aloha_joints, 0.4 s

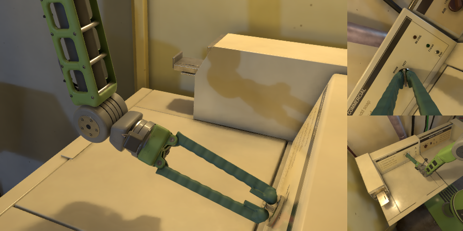R joints 69 64 107 -157 64 46, 247 -766 95, 0 -96 -29, -65 22 -73, 9. Torso joints 140. Camera -260 -833 525, 80 36 -48, 41 -91 1
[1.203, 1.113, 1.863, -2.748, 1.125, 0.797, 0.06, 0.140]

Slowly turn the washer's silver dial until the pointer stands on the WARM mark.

[1.203, 1.116, 1.863, -2.749, 1.131, 0.683, 0.00, 0.140]
